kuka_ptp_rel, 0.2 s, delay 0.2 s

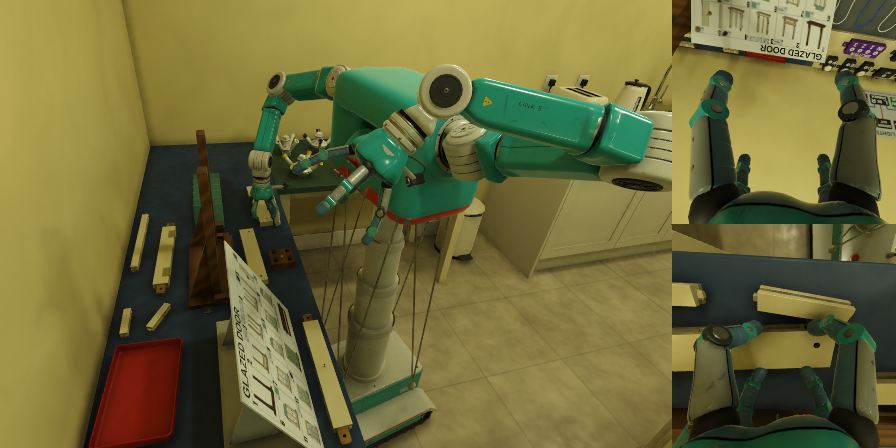R joints 28 75 -76 111 55 -51 16, 266 -407 783, -1 1 -100, 80 60 0, 62, tips 0 -39 123, 41 0 120, 0 36 122, -38 0 122. L joints 66 114 -40 130 102 -60 -4, 404 373 1288, 64 -15 -75, -47 70 -54, 126, tips 0 73 123, 73 0 123, 0 -73 123, -73 0 123. Torso joints 553. Base. Camera 655 819 1585, -42 -73 -55, -89 46 7

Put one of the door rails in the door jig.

R: PTP_REL {A1 0.87, A2 2.27, A3 0.73, A4 2.51, A5 1.75, A6 -0.96, A7 -0.27}
R: GRIP(46.8)
L: PTP_REL {A1 0.08, A2 -0.52, A3 0.20, A4 -0.03, A5 -0.36, A6 -0.46, A7 0.41}
